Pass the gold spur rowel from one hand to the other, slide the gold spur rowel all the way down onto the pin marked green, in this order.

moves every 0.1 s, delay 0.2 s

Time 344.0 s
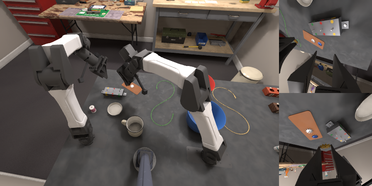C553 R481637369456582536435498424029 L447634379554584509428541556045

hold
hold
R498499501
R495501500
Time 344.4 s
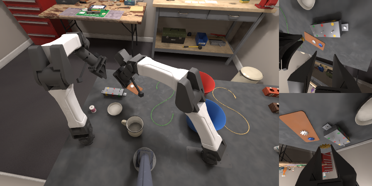C553 R477641369457583537436501424029 L446634378554584507428542556045

R490505500
R485509498500500501500
R483511498
R484512498
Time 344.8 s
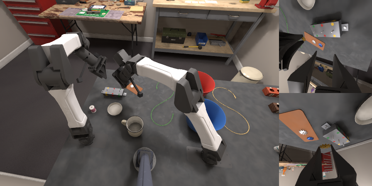C553 R475641368457582537436501423029 L446634378554584507428542556045

R485511499501500501500
R488510499
R490507500
R493504501
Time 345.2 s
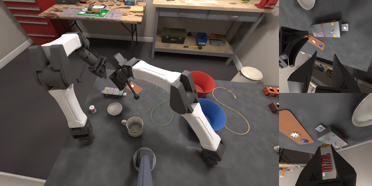C553 R471645367456582537436500423029 L446634378554584507428542556045

hold
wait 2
R496503500
R494505500
R493505500
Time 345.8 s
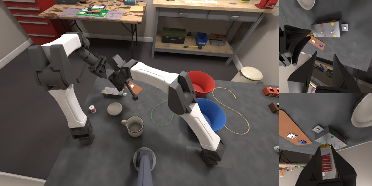C553 R469646367456582537436500423029 L446634378554584507428542556045

R494505501
R496504501
R497505501
R498506501
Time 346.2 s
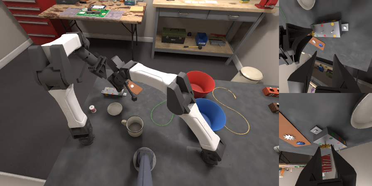C553 R468648367456582537436500423029 L446634378554584507428542556045

R499508500
hold
R500507499
hold
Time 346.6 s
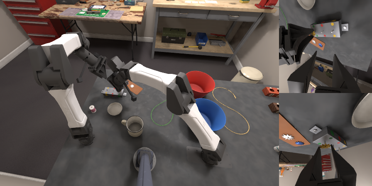C553 R467648368455581538436500423029 L446634378554584507428542556045

hold
R500507499
R500509499
R500509499
R500509499
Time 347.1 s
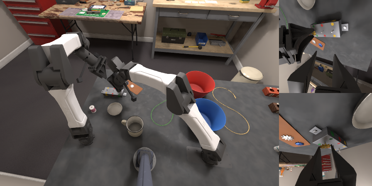C553 R467649368455581538436500423029 L446634378554584507428542556045

R500510499
R500510499
R500509499
hold
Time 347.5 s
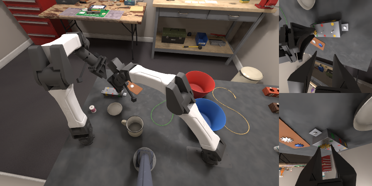C553 R467651368455581538436500423029 L446634378554584507428542556045

R500507499
hold
hold
R500507499499500499510
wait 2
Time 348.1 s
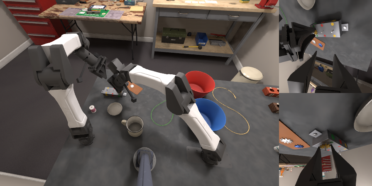C553 R467651368455581538436500423029 L446634378554584507428542556045

hold
R500503498
R501495497
R505485495
R509475492
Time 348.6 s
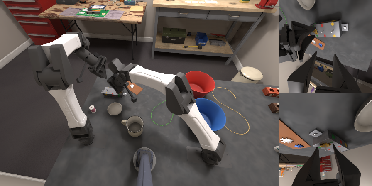C553 R467651368455581538436500423039 L446634378554584507428542556045

R512467488500500500500
R515462486
R517465486
R516472485
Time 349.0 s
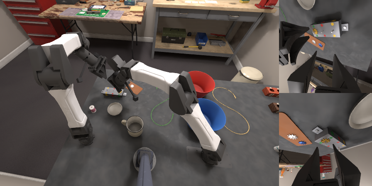C553 R471644365457582537436500423039 L446634378554584507428542556045

R512482487
R508491492
hold
R502499497
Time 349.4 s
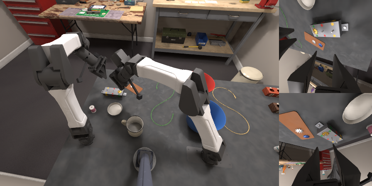C553 R475635362455581538436500423039 L446634378554584507428542556045

hold
hold
hold
hold
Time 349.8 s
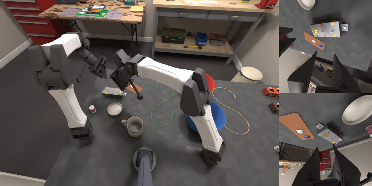C553 R476635361456582537436500423039 L446634378554584507428542556045

hold
hold
hold
hold
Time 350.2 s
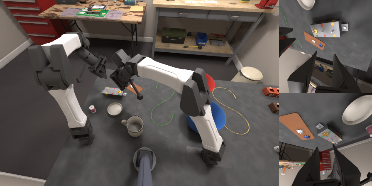C553 R476635361456582537436500423039 L446634378554584507428542556045

hold
hold
hold
hold
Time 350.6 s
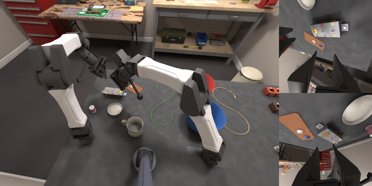C553 R476635361456582537436500423039 L446634378554584507428542556045

done
